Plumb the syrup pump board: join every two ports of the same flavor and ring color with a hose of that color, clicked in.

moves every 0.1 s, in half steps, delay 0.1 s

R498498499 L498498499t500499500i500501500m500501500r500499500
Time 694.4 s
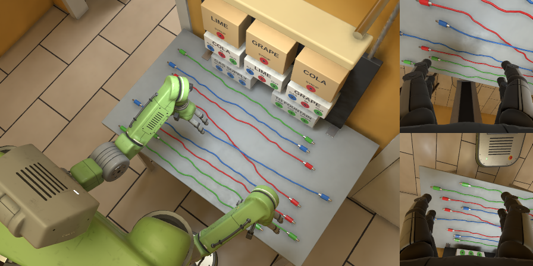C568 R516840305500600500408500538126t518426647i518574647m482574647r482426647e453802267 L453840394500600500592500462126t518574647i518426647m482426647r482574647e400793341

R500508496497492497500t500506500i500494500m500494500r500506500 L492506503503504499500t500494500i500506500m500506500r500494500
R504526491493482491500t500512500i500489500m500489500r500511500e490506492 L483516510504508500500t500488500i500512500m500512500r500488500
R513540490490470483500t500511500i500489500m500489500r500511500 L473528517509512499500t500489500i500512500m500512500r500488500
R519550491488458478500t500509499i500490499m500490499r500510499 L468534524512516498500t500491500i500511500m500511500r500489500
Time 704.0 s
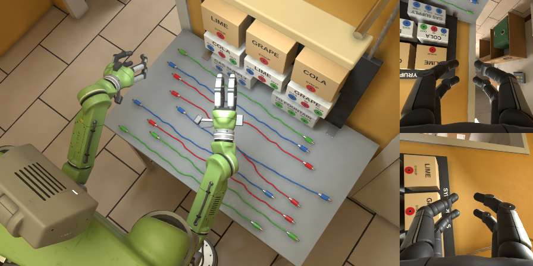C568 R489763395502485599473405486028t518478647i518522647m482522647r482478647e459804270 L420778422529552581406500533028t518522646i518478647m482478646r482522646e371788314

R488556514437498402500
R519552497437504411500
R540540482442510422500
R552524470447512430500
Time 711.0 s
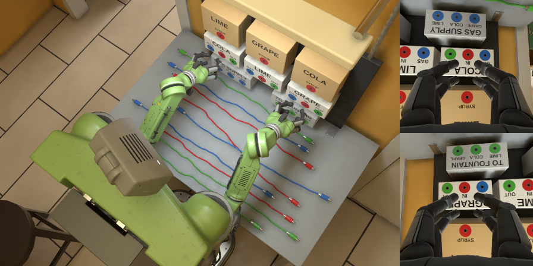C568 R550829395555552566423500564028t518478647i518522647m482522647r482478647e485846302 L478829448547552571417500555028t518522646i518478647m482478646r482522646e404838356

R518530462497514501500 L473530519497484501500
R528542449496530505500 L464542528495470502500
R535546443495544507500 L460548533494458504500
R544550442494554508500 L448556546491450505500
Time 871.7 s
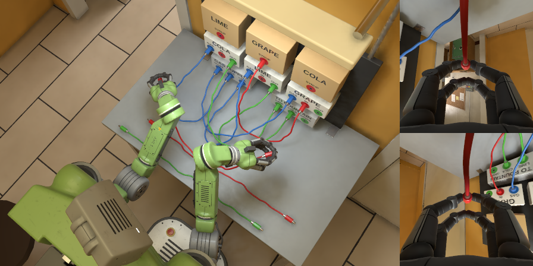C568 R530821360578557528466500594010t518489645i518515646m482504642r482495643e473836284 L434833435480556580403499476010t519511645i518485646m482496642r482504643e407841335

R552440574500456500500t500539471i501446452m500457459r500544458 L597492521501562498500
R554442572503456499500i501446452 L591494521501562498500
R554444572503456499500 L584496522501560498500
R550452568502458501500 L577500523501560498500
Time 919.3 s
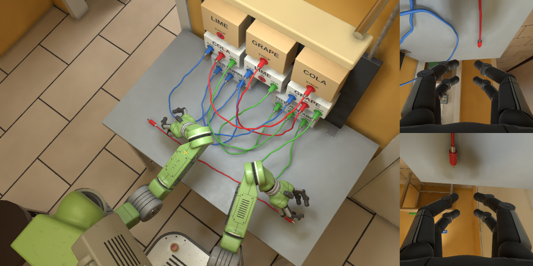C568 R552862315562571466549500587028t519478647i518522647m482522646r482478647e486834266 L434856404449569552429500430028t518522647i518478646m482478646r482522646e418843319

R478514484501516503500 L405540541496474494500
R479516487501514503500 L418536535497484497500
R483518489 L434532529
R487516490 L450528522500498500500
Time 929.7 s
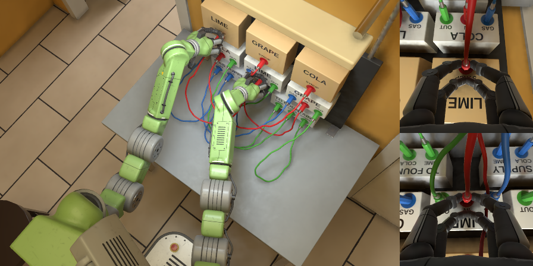C568 R522839432547560565419500559010t519488645i518515646m482505643r482496643e484802315 L483807460549559565420500560011t518512645i518485646m482495644r482504644e425808359

R507502503503500497500t499541468i500444447m500455455r500545455 L507500503503500497500t500461471i501553454r500455456
R509500504509500493500 L507500503509500493500t500462472i501553454r500455457
R509500504515500489500e495556487 L507500503516500487500t500462472i501553453m500545456r500455456e498516495
R508498501521502485500t500540469m500455456 L507500503522502483500t500461471i501554452m500546455r500454455
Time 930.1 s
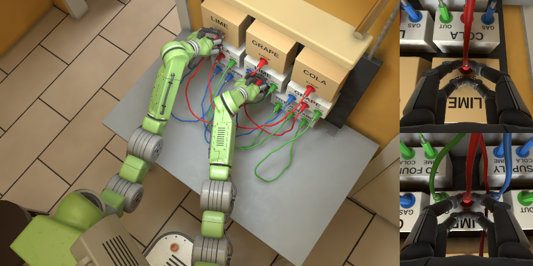C568 R522839432548556567419500559010t518489644i518515646m482505642r482496642e483808313 L483807461550555567420500560010t518511645i518485646m482495643r482504643e424811357

R504496500525502482500e494538489 L506500500526500478500t500461470i501555450m500546453r500454453e488572482
R503494497522500483500 L504498500529500477500t499461470i501555449r500454452
R503494497522500483500 L504498500526500480500
R503494497521500485500 L507496503518500488500
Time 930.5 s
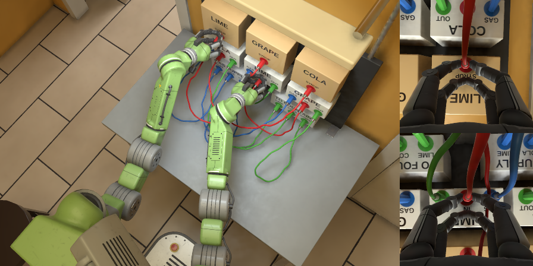C568 R522839432554541574419500559010t519489644i518515646m482505642r482496642e481818308 L483807460556537574420500560010t519511644i518485646m482495643r482504643e421824353

R505494498518500488500 L508494506509500493500i501555449
R508494501 L510494506
R509492504506502496500
R509492504
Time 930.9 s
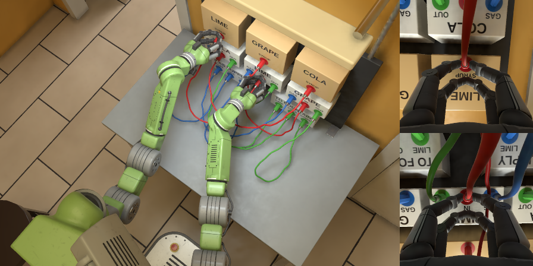C568 R522840432555531577419500558010t519490644i518515646m482505642r482496642e481822307 L483807460557532575420500560010t518510644i518485645m482495643r482504643e421826352

hold
hold
R510490502497496503500 L508496506497502501500
R512490503491492507500 L507496505494506504500
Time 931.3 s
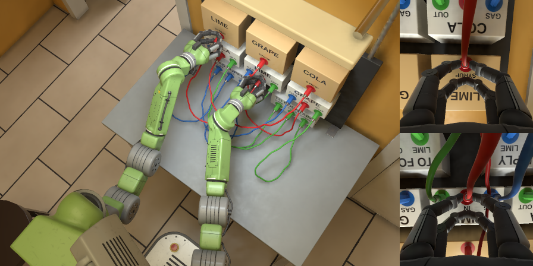C568 R522840432555531577419500558010t519489644i518515646m482505642r482496642e481821307 L483807460557533575420500560010t518510644i518485645m482495643r482504643e421825352

R518490508491494505500 L512498512497506503500
R524492514497496501500 L518502518500504500500
R528492520 L523502523503504499500
R529492523503498499500 L528502527
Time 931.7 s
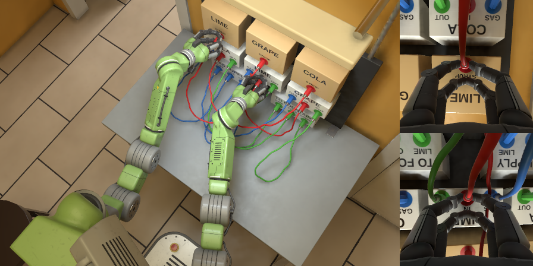C568 R523840432550538578416500554010t519490644i518516646m482505642r482496642e483817308 L483807461559537572422500563010t518509643i518483645m482495643r482504643e421822355

R529492523 L528502527503502497500
R525496519t499537472 L522506520
R519496512504504500500 L515506511
R514496508 L509506504501498498500
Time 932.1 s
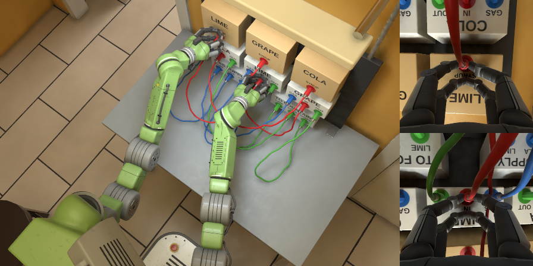C568 R523839433549538578415501553010t519491643i518517646m482505642r482497642e484817308 L484807462560536572423500564010t517509643i518483645m482495643r482504643e421821356

R513496505 L510506502
hold
L511504505500500500500
hold
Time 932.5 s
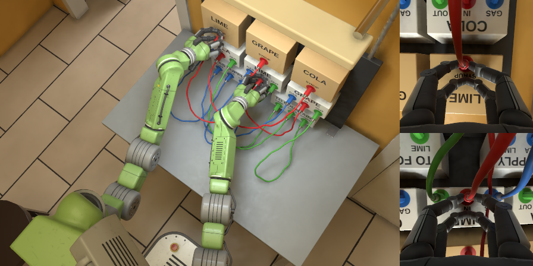C568 R523839433550538578416500554010t519491643i518517646m482505642r482497642e483818308 L484807462559536572423500563010t517509643i518483645m482495643r482504643e421822355

hold
R504496500503506499500 L506500496501496498500
R496496494503510499500 L502498490501494498500
R492496492 L500496489
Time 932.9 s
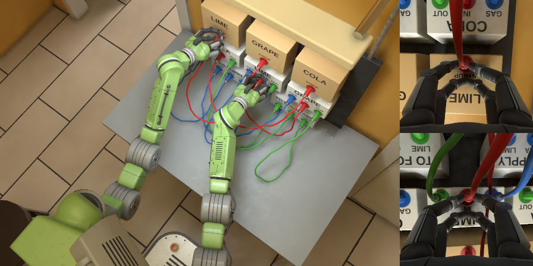C568 R523839433552537577417500556010t519491643i518517646m482505642r482497642e482818308 L484807462558536573421500562010t517509643i518483645m482495643r482504643e421823354

R493496491501504498500 L499494487
L498494488500500500500
hold
hold
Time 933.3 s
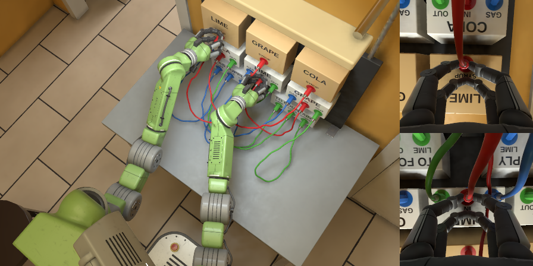C568 R523839433554537576418500558010t519490644i518516646m482505642r482497642e481819307 L484807462557536574421500561010t517509643i518483645m482495643r482504643e421823353

R499496493t500535475i500445454m500458463r500541463 L503496493t501479489i500536481m500529481r500471481
R502496496t500519490i500463479m500476485r500522485 L504496495t500501500i500501500m500501500r500499500
Rt500497500i500493497m500505501r500493501 Li500499500m500499500r500501500
R499494493t499488502i500506500m500517504r500482504 Lt500501499
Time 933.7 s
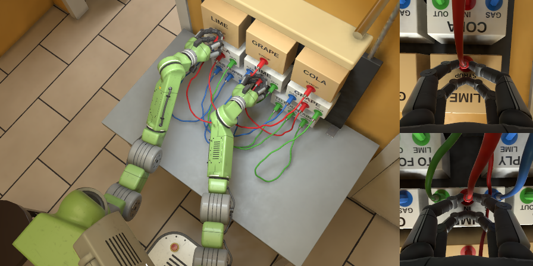C568 R523839433554537576418500558011t519489644i518516646m482505643r482495642e481819308 L484807461557536574421500561013t517511644i518482646m482494644r482505644e421823353

R489480480t499488502i500507500m500520504 L496486490t500500499i500499499m500500499r500500499
R479466463t500490502i500508501m500519504 L486474477t500501499i500498499m500499499r500501499
R468454437t500497501i500503501m500513502 L475464461499498502500t500507501i500495500m500490501r500510501
R466450414500502500500t500501500r500498501 L466464451497496503500t501508503i500496501m500488502r500513502
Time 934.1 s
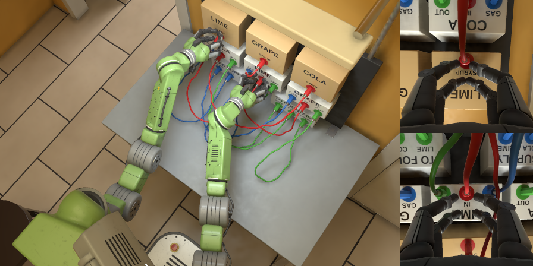C568 R520835428554537576418500558031t518476647i518523646m482525647r482479646e479822301 L482804459557536574421500561017t517513643i518480645m482492643r482507643e420823352

R486450394497504503500i500499500m500503500 L457466441491492507500t501507503i500499501m500489503r500512503
R510452383492508508500m500499500 L452476434484488513500m500493502
R528454380486512512500m500497500 L452486434481486514500r500504501
R537460381483516515500m500495500 L452494439479486513500t500501500
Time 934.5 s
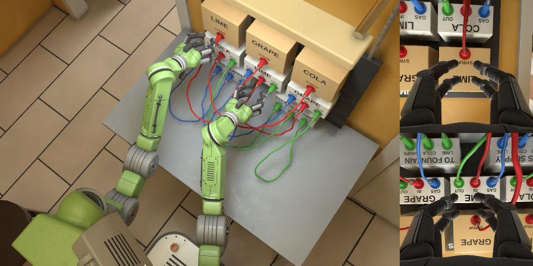C568 R518825406555541573420500560029t518478646i518522647m482529647r482478647e479827286 L472798446550545574417500555027t518521646i518478646m482480646r482520646e418821347

R541464387483518515500m500494499 L453500446480488511500
R543470392483516515500m500495499 L455502451483488510500m500499500
R544480406484514513500 L462502456485490509500
R545490417486514512500 L469502461489492506500
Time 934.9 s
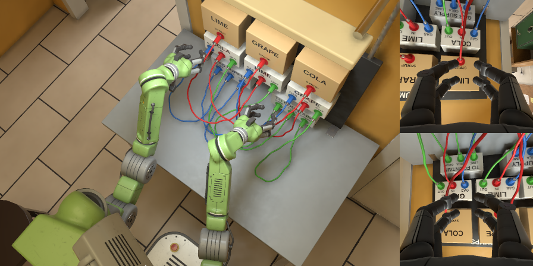C568 R527819383557554561427499568029t518478646i518522647m482523647r482478647e481824278 L463798435539557572412500548028t518521646i518478646m482479646r482522646e417819342

R543500433490510509500 L474502470492496503500t500501501
R537502448493506506500 L480502476497498503500
R528502464 L484502480
R518500477 L489500485
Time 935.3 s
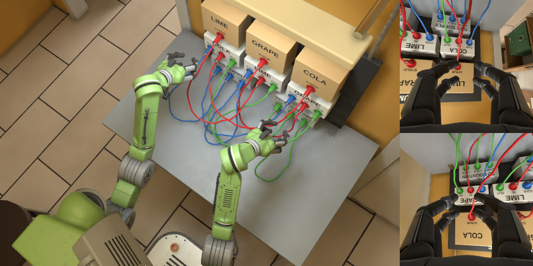C568 R535819370557561555431500572029t518478646i518522647m482523646r482478647e484824273 L457799429536561571411500545029t518522647i518478646m482478646r482522646e415820339

R510502487
hold
Re508524523
R499498497
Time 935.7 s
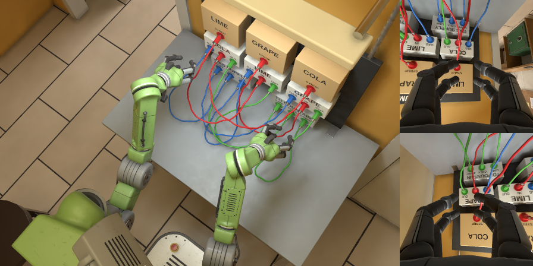C568 R537819368557561554431500573029t518478646i518522647m482523646r482478647e484825273 L456799428536561571411500545029t518522647i518478646m482478646r482522646e414820339

Re507520520
L500498496
Re505512515
hold
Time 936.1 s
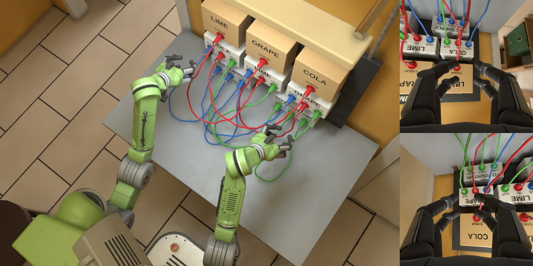C568 R537819368557561554431500573029t518478646i518522647m482523646r482478647e485827274 L456799428536561570411500545029t518522647i518478646m482478646r482522646e414820339

L499498497
hold
hold
L517498516500502500500
L537500537500506500500
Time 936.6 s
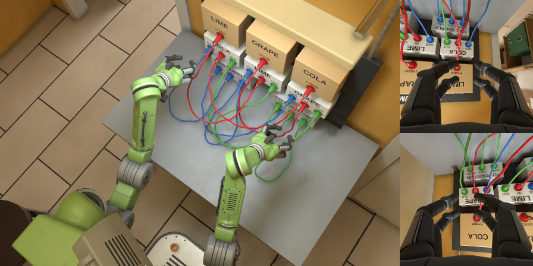C568 R537819368557561554431500573029t518478646i518522647m482523646r482478647e485827275 L457799429536561570411500545029t518522647i518478646m482478646r482522646e415819340

R501500498 L555504555501512498500
L564506566503516497500
L563508567505518498500
L554514562505516498500
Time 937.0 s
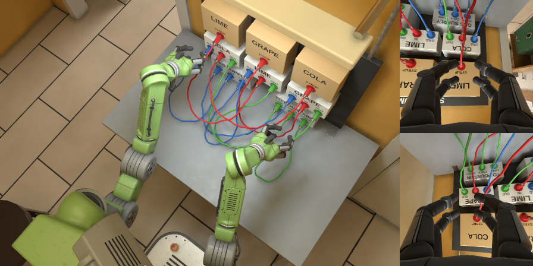C568 R537819368557561554431500573029t518478646i518522647m482523646r482478647e485827275 L469800441543561567415500553029t518522647i518478646m482478646r482522646e419815349

L542518550503512497500
L532518537503508497500
L522514526503504499500
L515510517
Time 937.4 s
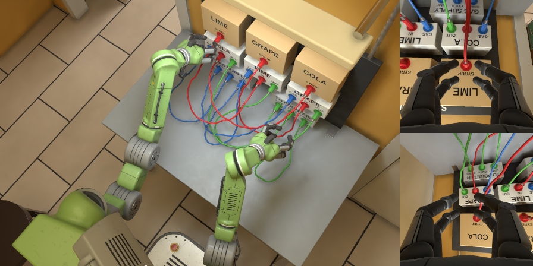C568 R537819368557561554431500573029t518478646i518522647m482523646r482478647e485827274 L477804452549559564420500560029t518522647i518478646m482478646r482522646e422812354

hold
L503500499
hold
hold
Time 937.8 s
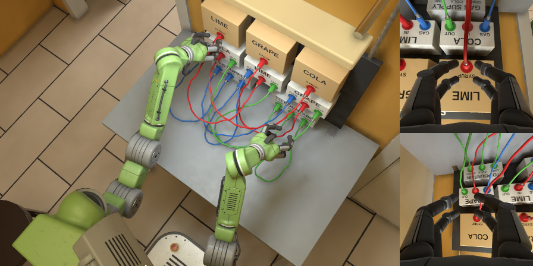C568 R537819368557561554431500573029t518478646i518522647m482523646r482478647e485827274 L479805453549559565420500560029t518522647i518478646m482478646r482522646e422812355

L508504508t500496500i500503500m500502500r500497500
L516508518t500494498i500507498m500506498r500493498
L516506518t500482493i500525490m500525490r500475490
L511502511t500497499i500503499m500503499r500497499
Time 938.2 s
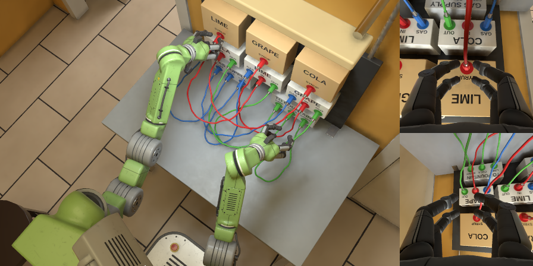C568 R537819368557561554431500573029t518478646i518522647m482523646r482478647e485827274 L481807457549559564420500560011t518514644i518487644m482487644r482513644e424811357

L505500504t500490497i500514495m500514495r500486495
Lt500510504i500487506m500489505r500512505
Lt500508503i500488505
Lt500510503i500486505
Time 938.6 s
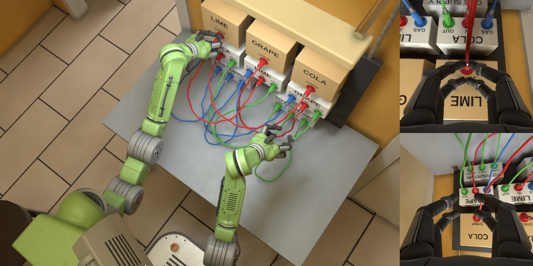C568 R537819368557561554431500573029t518478646i518522647m482523646r482478647e485827274 L482807457549559565420500560016t518516646i518485646m482486645r482514645e424810357

Lt500503501i500495501
L499498497i500500499
Lt500499500i500502499
Lt500498499i500502499m500501500r500499500
L501498498500498500500t500496499i500505499m500505499r500495499
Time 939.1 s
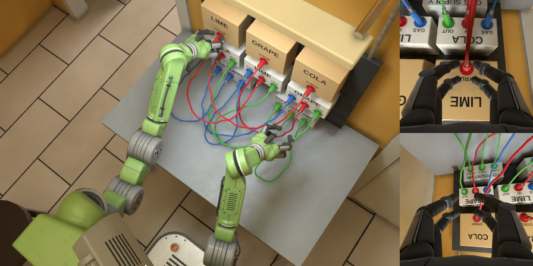C568 R537819368557561554431500573029t518478646i518522647m482523646r482478647e485827274 L482807458549559565420500560023t518519647i518481647m482482646r482518647e424811357

L502500501500496500500t500499500i500501500m500501500r500499500
Lt500496500i500504500m500504500r500495500
Lt500496500i500504500m500504500
Lt500495500i500504500m500504500r500496500
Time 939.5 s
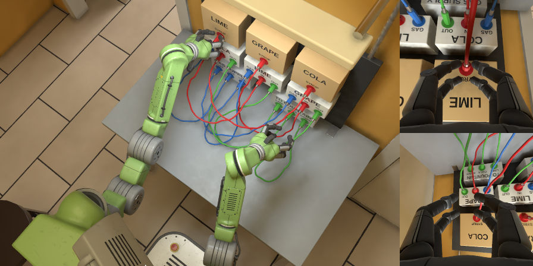C568 R537819368557561554431500573029t518478646i518522647m482523646r482478647e485827274 L482807458548559565419500559016t518515646i518484646m482485646r482515646e424810357

Lt500496500i500504500m500504500r500495500
Lt500496500i500504500m500504500r500495500
Lt500495500i500504500m500504500r500495500
Lt500501500i500499500m500504500r500495500
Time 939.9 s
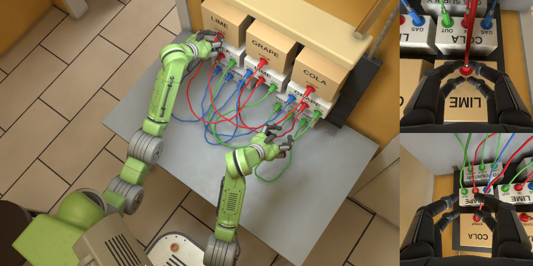C568 R537819368557561554431500573029t518478646i518522647m482523646r482478647e485827274 L482807458548559565419500559007t518511647i518488647m482490646r482509647e424810357

Li500499500m500504500r500495500
Lt500497499i500504499m500505499r500496499
Lt500477488i500530483m500527483r500473482
Lt500463475i500548462m500545461r500455460
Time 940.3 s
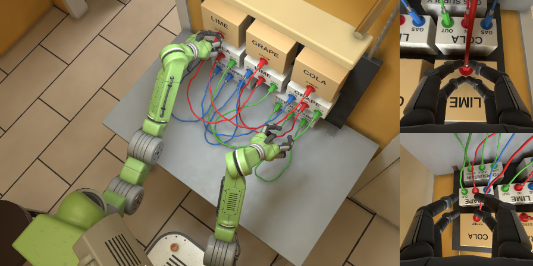C568 R537819368557561554431500573029t518478646i518522647m482523646r482478647e485827274 L482807458547559565419500559006t518511647i518489647m482493647r482506647e424810357

Lt501457464i500554445m500551445r500449444
Lm500550447
Lt500460466r500451446
hold
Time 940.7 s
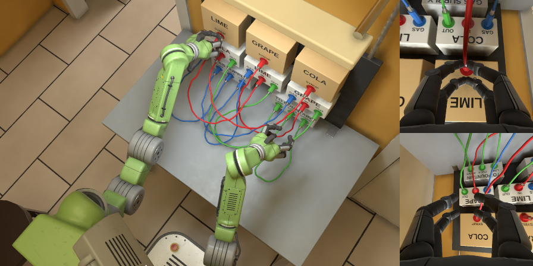C568 R537819368557561554431500573029t518478646i518522647m482523646r482478647e485827274 L483807458548559565419500559003t519507645i518488646m482495645r482504645e424810357

hold
L501496503500500500500
L503494508500502500500
L505492509
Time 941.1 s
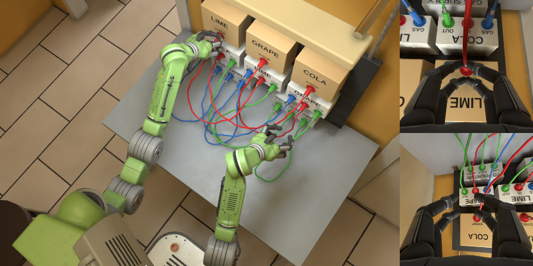C568 R537819368557561554431500573029t518478646i518522647m482523646r482478647e485827274 L482807458548559564420500560002t518506644i518488646m482495645r482504645e424809358

L504496506503500499500
L504498506
hold
hold
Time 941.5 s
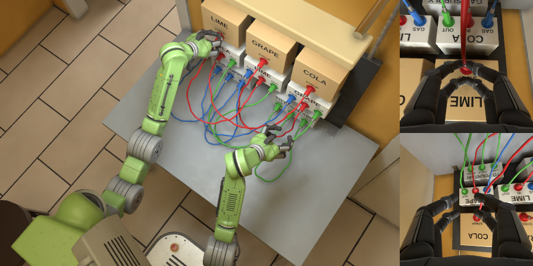C568 R537819368557561554431500573029t518478646i518522647m482523646r482478647e485827275 L483807458549559564420500560003t518506644i518488646m482495645r482504645e424809358

L500498506503506499500
L499498508503512499500
L503498514503510499500
L509500519501508498500
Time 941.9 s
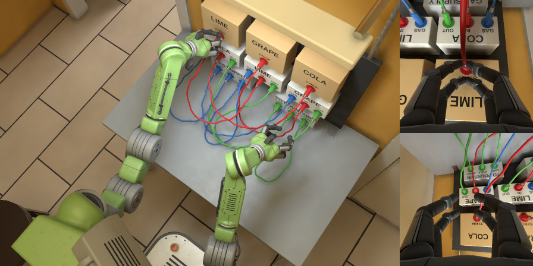C568 R537819368557561554431500573029t518478646i518522647m482523646r482478647e485827275 L482807459552560561424500565003t518506644i518487646m482495645r482504645e423808360

L514500523501506498500
L518502525503504499500
L516502520t500463470r500451447
hold
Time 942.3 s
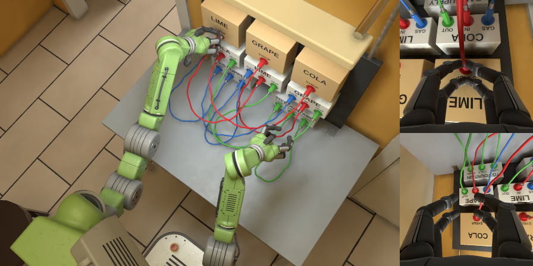C568 R536819367558561554431500573029t518478646i518522647m482523646r482478647e485827275 L483807460554560558427500568003t518505643i518486646m482495645r482504645e423805362

L512500512503496497500
L507500505503494497500
L505498504
hold
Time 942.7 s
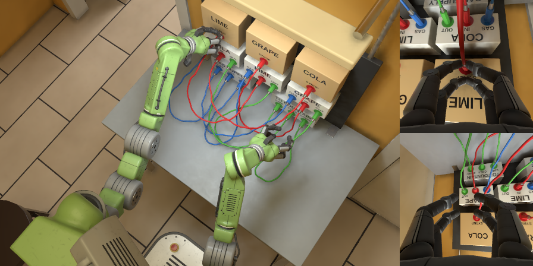C568 R537819368558561554431500573029t518478646i518522647m482523646r482478647e485827275 L483807460554560559426500567003t518505643i518486646m482495645r482504645e423806361

hold
L505498498503490497500
L502496490503484497500
L500496489
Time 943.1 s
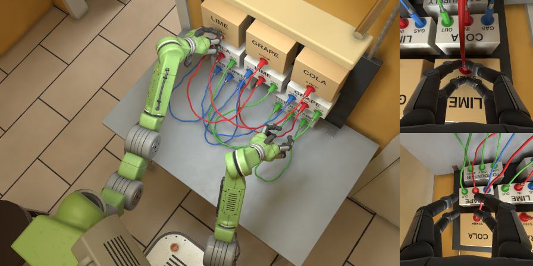C568 R537819368558561554431500573029t518478646i518522647m482523646r482478647e485827275 L483807460552559561424500564003t518505643i518487646m482495645r482504645e424808359

L498496488
L498494490
L498494490500498500500
hold
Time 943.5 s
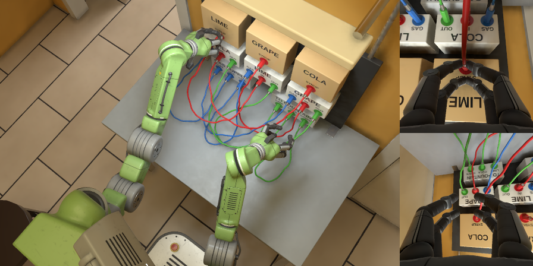C568 R537820368557561554431500573029t518478646i518522647m482523646r482478647e485828274 L483807460550559563422500562003t518505644i518487646m482495645r482504645e424809359

hold
L500496494i500556447m500549449r500451448
L502496496t500473481i500547464m500539466r500461466
L502496496t500496497i500520490m500511492r500489492
L500494494t500514502i500494499m500486501r500515501
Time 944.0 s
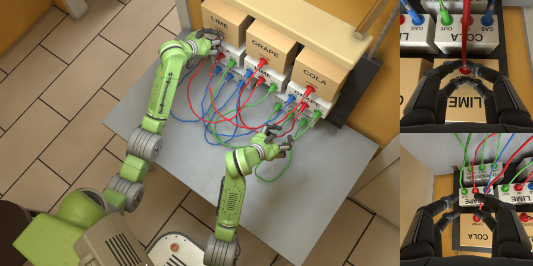C568 R537819368557561554431500573029t518478646i518522647m482523646r482478647e485827274 L483807460550559563422500562003t518505644i518487646m482495645r482504645e424808359

L490480483t501517503i500490501m500483502r500518502
L477468467500498500500t501516503i500487502
L460460446500494500500t500507502i500492502
L449462431497488501500t500501500i500498500
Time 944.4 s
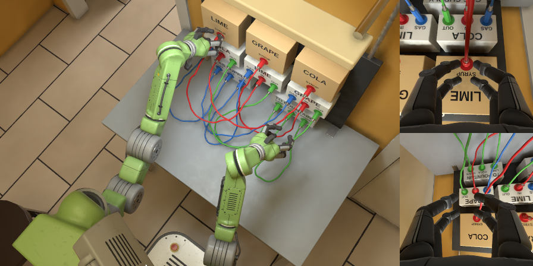C568 R537819368557561554431500573029t518478646i518522647m482523646r482478647e485827274 L480802455549559564421500561030t519524647i518478647m482480646r482520646e422810355

L440474421497484503500t500498499r500501500
L438488420497482503500
L441500428497484503500t500499500
L448504437497486503500
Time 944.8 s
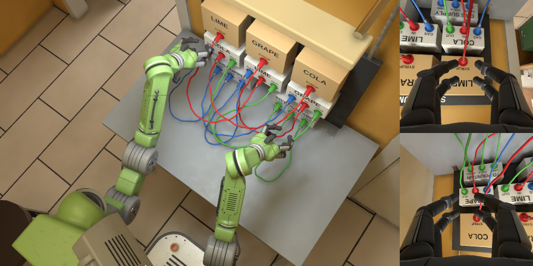C568 R537819368557561554431500573029t518478646i518522647m482523646r482478647e485827274 L467798440541560569414500551029t519522646i518478646m482478646r482522647e418815345

L456506449497490503500
L465504459497494501500
L476504470497496501500
L484504480
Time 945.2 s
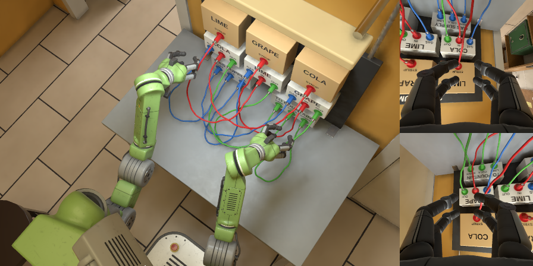C568 R537819368557561554431500573029t518478646i518522647m482523646r482478647e485827275 L458799430536561571411500546028t519522647i518478646m482478646r482522647e415819339

L492502488
hold
hold
hold
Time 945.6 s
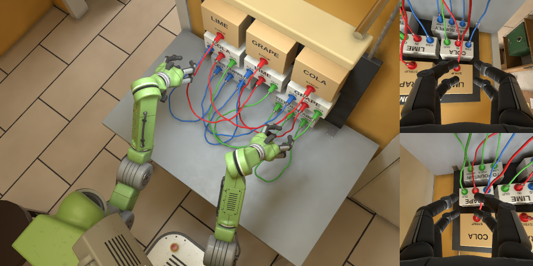C568 R537819368557561554431500573029t518478646i518522647m482523646r482478647e485827275 L456799428535562570411500545028t519522647i518478646m482478646r482522647e414819338

hold
hold
hold
hold
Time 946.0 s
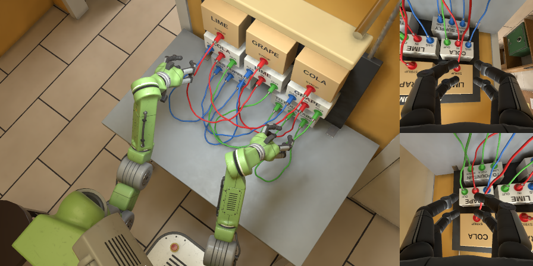C568 R537819368557561554431500573029t518478646i518522647m482523646r482478647e485827275 L456799428535562570411500545028t519522647i518478646m482478646r482522647e414819338

hold
hold
hold
hold
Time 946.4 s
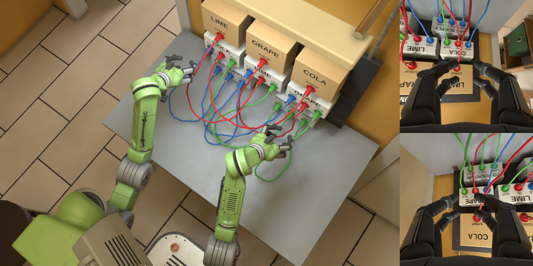C568 R537819368557561554431500573029t518478646i518522647m482523646r482478647e485827275 L456799428535562570411500545028t519522647i518478646m482478646r482522647e414819338

done
